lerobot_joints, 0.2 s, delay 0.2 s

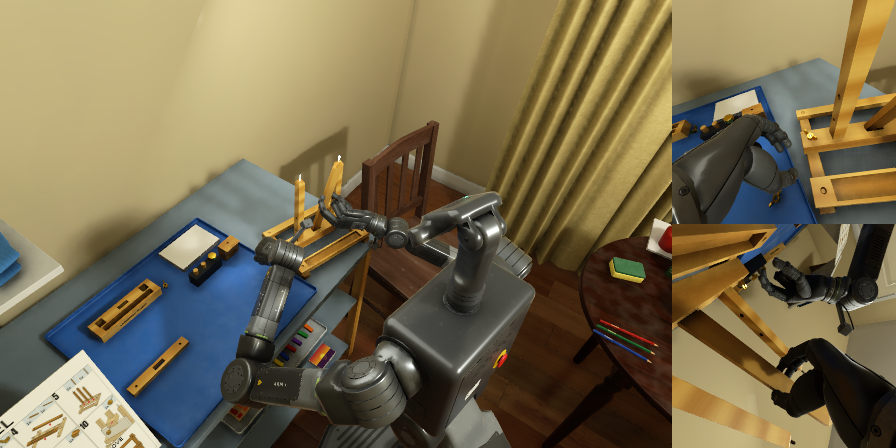R joints 15 35 -20 119 48 -5 -107, 542 -165 199, 95 -7 30, 6 100 6, 24, tips 15 27 124, 24 66 125, 6 66 125, -10 43 56, -22 42 50. L joints 54 21 -51 104 27 -81 75, 546 12 71, 7 -42 -91, -99 -16 0, 32, tips 15 -23 125, 24 -70 126, 7 -70 126, -10 -41 66, -21 -39 60. Torso joints 244. Base. Camera -148 577 1137, 46 -52 -72, -70 -71 7
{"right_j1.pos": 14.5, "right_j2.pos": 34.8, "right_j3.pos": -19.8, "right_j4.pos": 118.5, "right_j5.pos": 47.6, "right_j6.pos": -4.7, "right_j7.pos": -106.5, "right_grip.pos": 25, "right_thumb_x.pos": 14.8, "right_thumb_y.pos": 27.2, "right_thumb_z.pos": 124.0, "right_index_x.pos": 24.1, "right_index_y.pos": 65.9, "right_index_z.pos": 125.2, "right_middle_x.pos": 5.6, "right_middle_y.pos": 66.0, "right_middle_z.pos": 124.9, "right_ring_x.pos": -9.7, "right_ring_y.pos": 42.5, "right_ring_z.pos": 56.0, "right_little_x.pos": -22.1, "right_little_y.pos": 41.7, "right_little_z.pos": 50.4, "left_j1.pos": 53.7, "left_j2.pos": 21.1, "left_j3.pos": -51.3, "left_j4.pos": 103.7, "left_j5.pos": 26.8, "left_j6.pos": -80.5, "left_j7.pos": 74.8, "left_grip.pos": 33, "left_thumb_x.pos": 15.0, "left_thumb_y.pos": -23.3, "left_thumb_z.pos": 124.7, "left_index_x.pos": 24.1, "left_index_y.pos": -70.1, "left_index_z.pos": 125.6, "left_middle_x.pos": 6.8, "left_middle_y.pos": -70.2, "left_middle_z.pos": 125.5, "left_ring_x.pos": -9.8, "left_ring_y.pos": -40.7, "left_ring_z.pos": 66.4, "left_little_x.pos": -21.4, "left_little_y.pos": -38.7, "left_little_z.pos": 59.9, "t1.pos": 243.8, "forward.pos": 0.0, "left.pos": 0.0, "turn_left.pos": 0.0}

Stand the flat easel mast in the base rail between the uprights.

{"right_j1.pos": 14.5, "right_j2.pos": 31.7, "right_j3.pos": -18.6, "right_j4.pos": 119.6, "right_j5.pos": 44.2, "right_j6.pos": -9.9, "right_j7.pos": -107.9, "right_grip.pos": 9, "right_thumb_x.pos": 17.4, "right_thumb_y.pos": 58.2, "right_thumb_z.pos": 112.0, "right_index_x.pos": 21.5, "right_index_y.pos": 49.3, "right_index_z.pos": 120.0, "right_middle_x.pos": 5.2, "right_middle_y.pos": 49.2, "right_middle_z.pos": 117.9, "right_ring_x.pos": -9.8, "right_ring_y.pos": 42.7, "right_ring_z.pos": 55.9, "right_little_x.pos": -21.7, "right_little_y.pos": 41.7, "right_little_z.pos": 50.3, "left_j1.pos": 53.7, "left_j2.pos": 21.1, "left_j3.pos": -51.3, "left_j4.pos": 103.7, "left_j5.pos": 26.8, "left_j6.pos": -80.5, "left_j7.pos": 74.8, "left_grip.pos": 33, "left_thumb_x.pos": 15.1, "left_thumb_y.pos": -23.4, "left_thumb_z.pos": 124.7, "left_index_x.pos": 24.1, "left_index_y.pos": -70.1, "left_index_z.pos": 125.6, "left_middle_x.pos": 6.8, "left_middle_y.pos": -70.3, "left_middle_z.pos": 125.6, "left_ring_x.pos": -9.8, "left_ring_y.pos": -40.7, "left_ring_z.pos": 66.4, "left_little_x.pos": -21.2, "left_little_y.pos": -38.6, "left_little_z.pos": 59.9, "t1.pos": 243.8, "forward.pos": 0.0, "left.pos": 0.0, "turn_left.pos": 0.0}
